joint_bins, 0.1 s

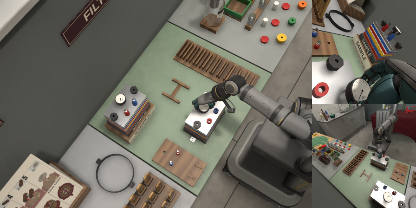R joints 70 -44 71 115 69 59 -50, 422 208 954, -1 -1 -100, 86 52 -1, 38, tips 13 14 104, 18 65 105, 3 64 105. Torso joints 430. Base. Camera 220 682 2215, 28 -28 -92, -83 -56 -8

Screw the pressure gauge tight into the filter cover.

132 108 126 122 120 136 172 73 128 128 128 128 128 128 128 128 128 128 128 128 128
